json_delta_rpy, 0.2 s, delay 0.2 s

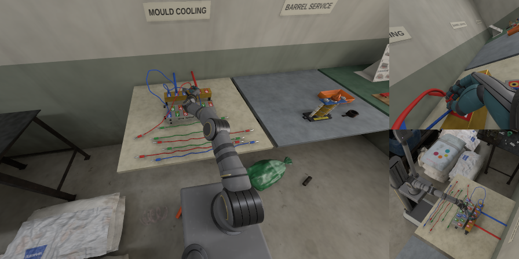R 810 48 139, 94 29 -16, 29 -96 0, 5, tips 8 30 104, 21 46 105, 5 48 105. Base. Head -9 52. Camera 15 146 674, 62 -9 -78, -15 -99 0

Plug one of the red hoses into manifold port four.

{"arm": {"position": {"x": 1.0, "y": -0.1, "z": -0.2}, "rotation": {"roll": 0.2, "pitch": 0.0, "yaw": 0.1}, "grip": 0.00}}
